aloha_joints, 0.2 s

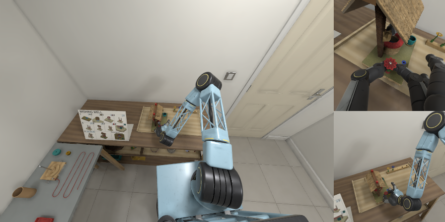R joints 16 75 39 138 12 -80 42, 590 199 81, 78 14 -61, 26 -96 10, 0, tips 0 -13 175, 30 102 172, 0 10 178, -30 102 172. Torso joints 651. Camera 17 195 998, 64 -7 -76, -10 -99 0
[0.281, 1.305, 0.678, 2.407, 0.218, -1.402, 0.738, 0.00, 0.000, -0.013, 0.175, 0.030, 0.102, 0.172, 0.000, 0.010, 0.178, -0.030, 0.102, 0.172, 0.651]

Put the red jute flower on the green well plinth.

[0.280, 1.316, 0.670, 2.400, 0.207, -1.401, 0.741, 0.00, 0.000, -0.010, 0.174, 0.030, 0.102, 0.172, 0.000, 0.005, 0.176, -0.030, 0.102, 0.172, 0.651]
